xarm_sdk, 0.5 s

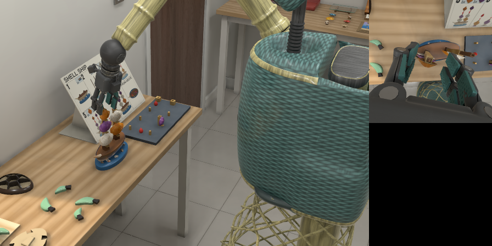R 681 107 253, 26 -8 -96, -33 -94 -1, 54. Base. Camera -231 1483 1134, 34 -79 -50, -91 -41 2
arm.set_servo_cartesian([681.1, 106.8, 252.9, -179.6, -16.0, -19.2])
arm.set_gripper_position(409)
base.move(0.0, 0.0, 0.0)

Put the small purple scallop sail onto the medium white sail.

arm.set_servo_cartesian([642.2, 48.6, 274.6, -179.2, -16.6, -12.5])
